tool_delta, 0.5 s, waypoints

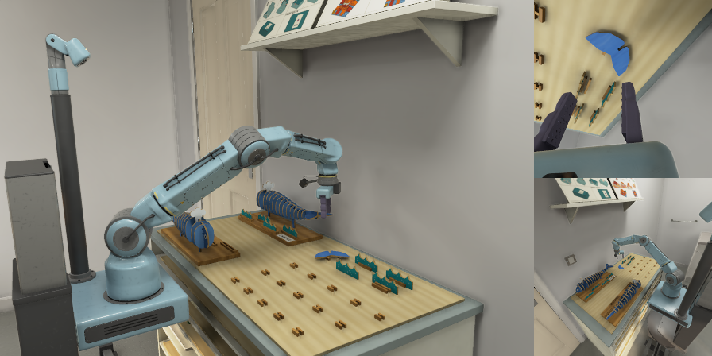R 197 392 1432, 1 100 -1, 34 1 94, 58. Base. Camera 1362, 0 19 98, 100 2 0

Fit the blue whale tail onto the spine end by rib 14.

R462514592500500510500 B500500500
